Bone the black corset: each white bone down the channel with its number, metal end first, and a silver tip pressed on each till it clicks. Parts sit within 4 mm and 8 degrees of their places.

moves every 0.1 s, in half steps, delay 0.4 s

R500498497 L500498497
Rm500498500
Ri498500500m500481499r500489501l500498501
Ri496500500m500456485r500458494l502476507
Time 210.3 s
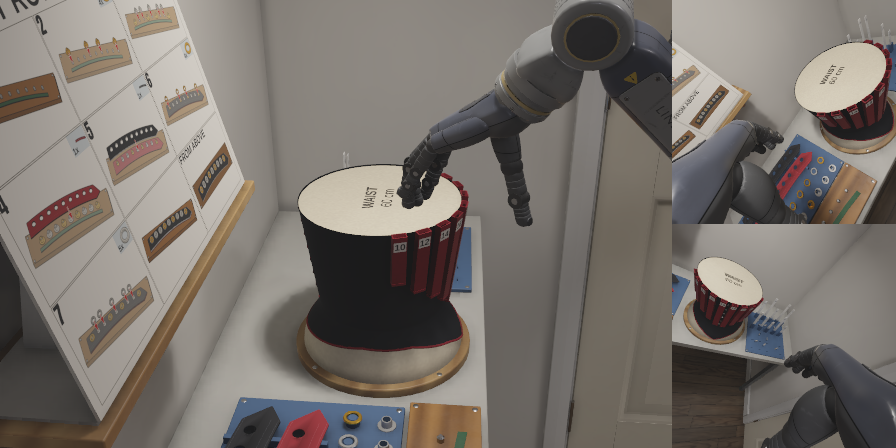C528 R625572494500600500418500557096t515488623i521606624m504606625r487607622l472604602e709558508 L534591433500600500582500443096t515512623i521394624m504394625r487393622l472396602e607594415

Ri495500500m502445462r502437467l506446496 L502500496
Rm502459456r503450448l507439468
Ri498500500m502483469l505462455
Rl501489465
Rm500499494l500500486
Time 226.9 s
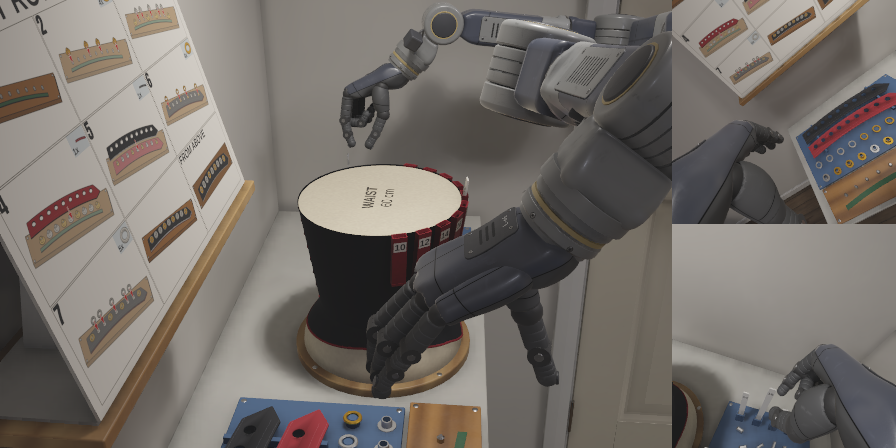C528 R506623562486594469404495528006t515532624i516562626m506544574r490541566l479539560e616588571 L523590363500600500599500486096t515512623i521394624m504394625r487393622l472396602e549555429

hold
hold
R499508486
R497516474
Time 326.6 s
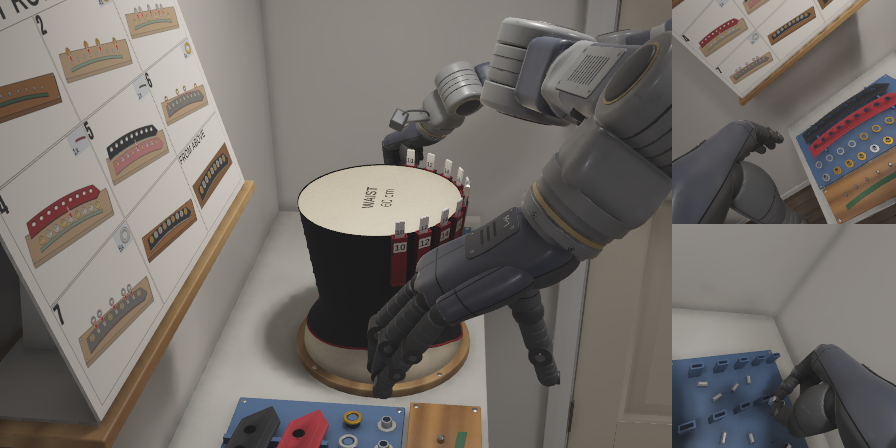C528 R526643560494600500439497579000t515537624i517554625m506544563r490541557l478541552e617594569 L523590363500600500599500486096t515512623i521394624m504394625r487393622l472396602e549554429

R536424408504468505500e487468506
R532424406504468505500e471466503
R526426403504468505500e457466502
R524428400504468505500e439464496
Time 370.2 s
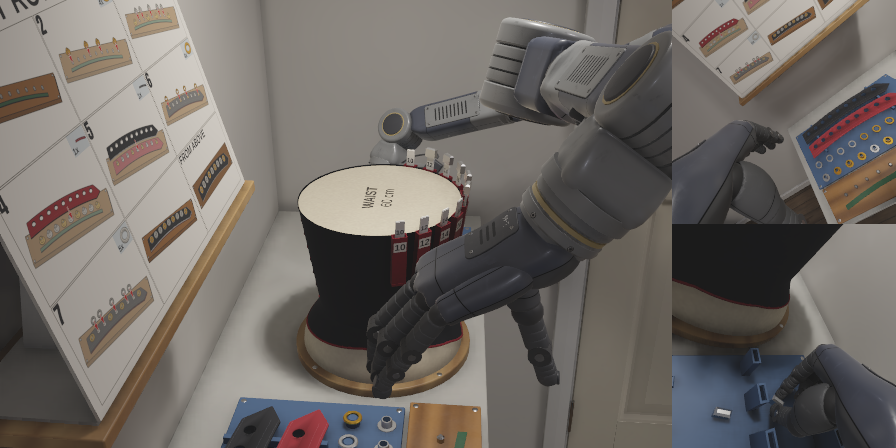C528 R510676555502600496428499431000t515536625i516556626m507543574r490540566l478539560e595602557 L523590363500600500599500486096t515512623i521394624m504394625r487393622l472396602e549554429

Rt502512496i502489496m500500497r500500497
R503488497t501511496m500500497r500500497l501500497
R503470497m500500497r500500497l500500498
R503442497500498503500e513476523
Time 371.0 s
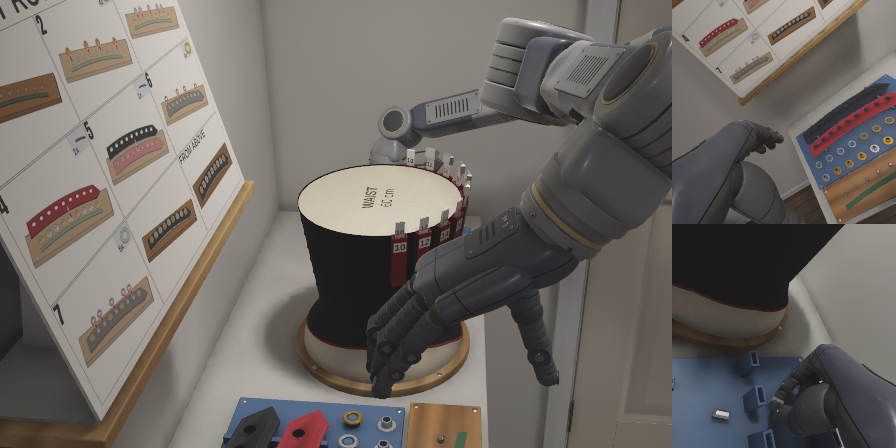C528 R510674555502600496428499431000t515537624i517554626m507543569r490540560l479540555e596601558 L523590363500600500599500486096t515512623i521394624m504394625r487393622l472396602e549554429

R520384471494490505500e526462522
R526390463494490505500e527466520
R533394455492490506500m500502499r500502499l500501499e528468518
R536398447492490506500e530468517
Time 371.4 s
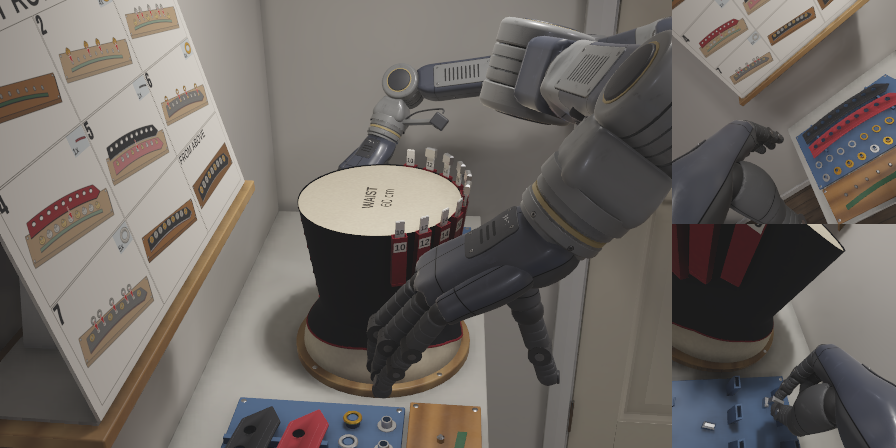C528 R511652553499600493431494428000t515537624i517554626m507543565r491540558l479540553e602592565 L523590363500600500599500486096t515512623i521394624m504394625r487393622l472396602e549554429

R541404440494488505500
R543410436494488505500
R543414436492490506500e520478509
R536438447493492504500
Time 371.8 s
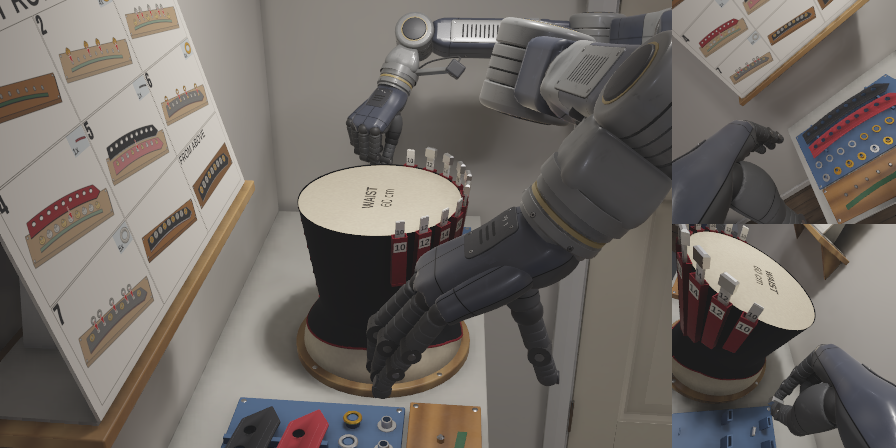C528 R516628546495599489437488423000t515537624i517554626m507544563r490541556l478541551e609585570 L523590363500600500599500486096t515512623i521394624m504394625r487393622l472396602e549554429

R522476464494494502500
R508500481
Rt503511496
R502502499500498500500
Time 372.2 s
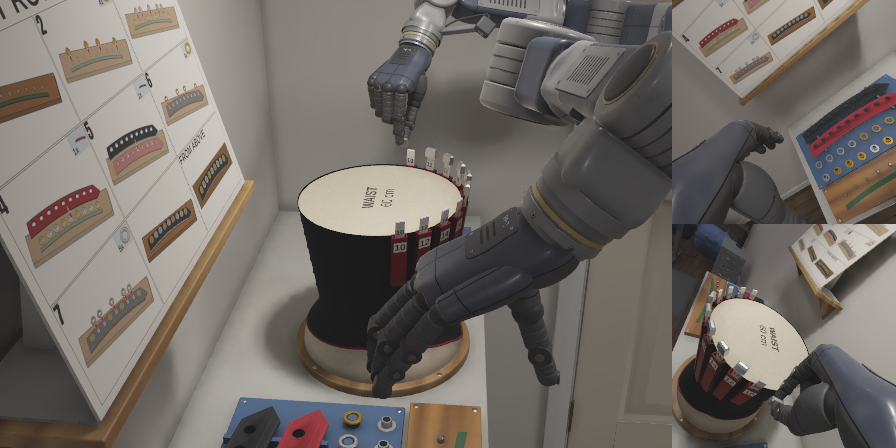C528 R524608532491598484445482419000t515537624i517554626m507545563r490543556l478542551e615579573 L523590363500600500599500486096t515512623i521394624m504394625r487393622l472396602e549554429

hold
hold
R500504497499496498500
R499510498496494498500
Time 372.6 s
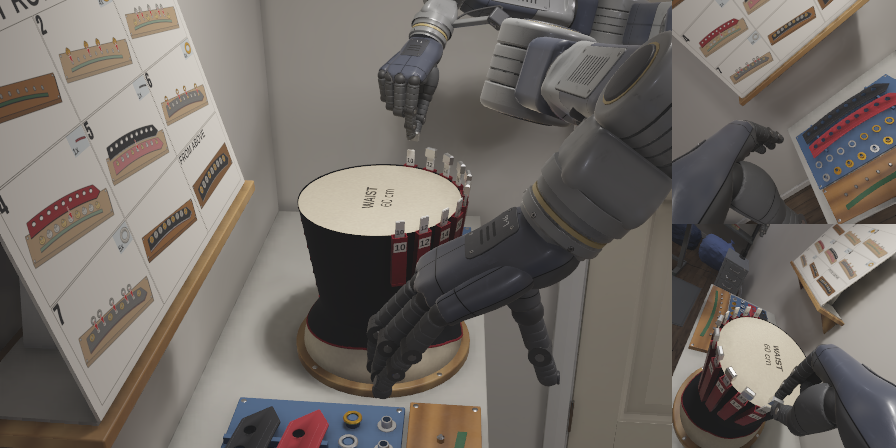C528 R527605527491598481447479418000t515537624i517554626m507545563r490543556l478542551e616579573 L523590363500600500599500486096t515512623i521394624m504394625r487393622l472396602e549554429

R499514498496492498500
R499514498499492498500
R499510498
R500506497500498500500
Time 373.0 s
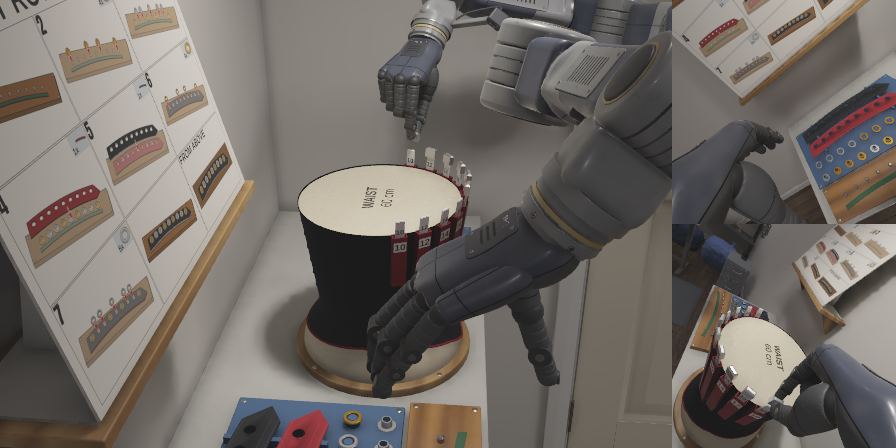C528 R527606527491598481448479417000t515537624i517554626m507545563r490543556l478542551e616580573 L523590363500600500599500486096t515512623i521394624m504394625r487393622l472396602e549554429

R502504496
R502504496
hold
hold
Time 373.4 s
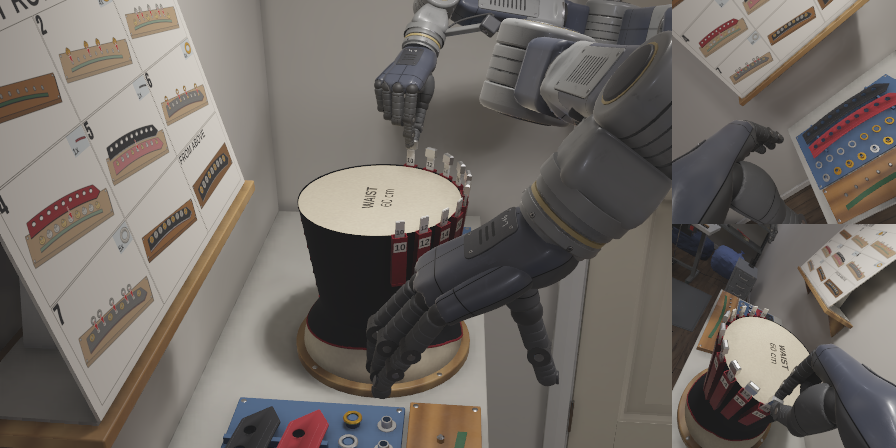C528 R526609527494597479452478415000t515537624i517554626m507545563r490543556l478542551e613582572 L523590363500600500599500486096t515512623i521394624m504394625r487393622l472396602e549554429

hold
R502502499t503517494i502484494m500499501r500500501
R502506499t504523491i504478490
R502508496i504477490
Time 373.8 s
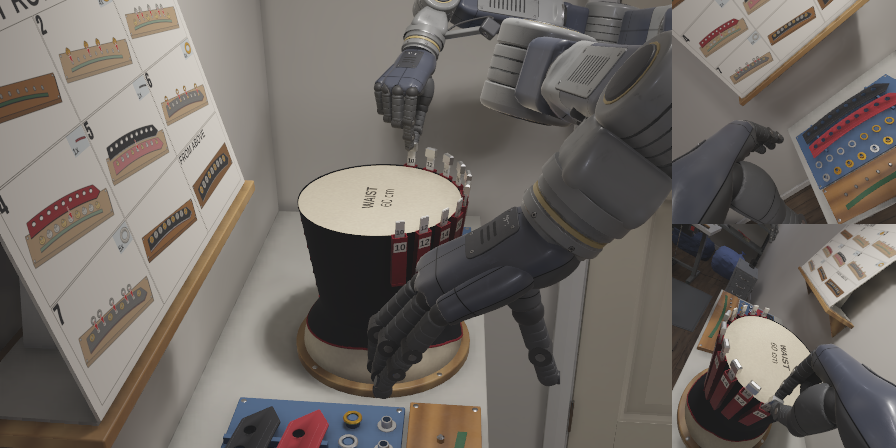C528 R526609527494597478453478415000t515537624i517554626m507545563r490543556l478542551e613582572 L523590363500600500599500486096t515512623i521394624m504394625r487393622l472396602e549554429

R502510496r500501499
R502512496m500501499
R500514497
hold
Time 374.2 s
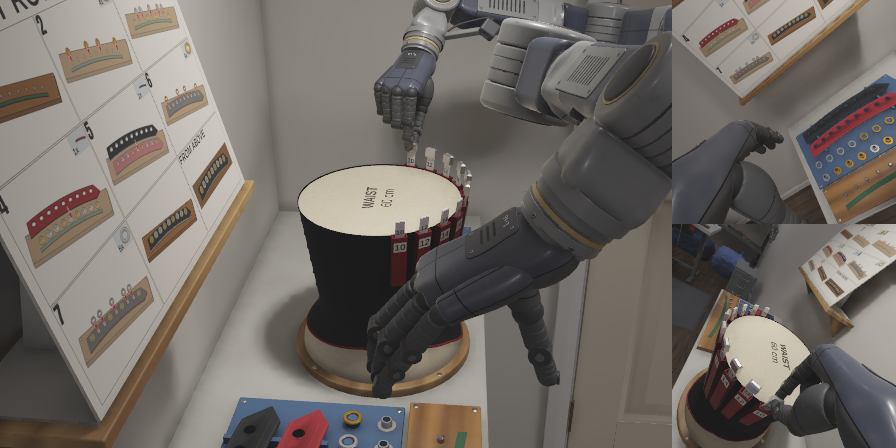C528 R526610527493597478453478415000t515538624i516554626m507544563r490543557l478542551e613583572 L523590363500600500599500486096t515512623i521394624m504394625r487393622l472396602e549554429

R503512497
Ri503476489
hold
R502510499t504520492i503478490
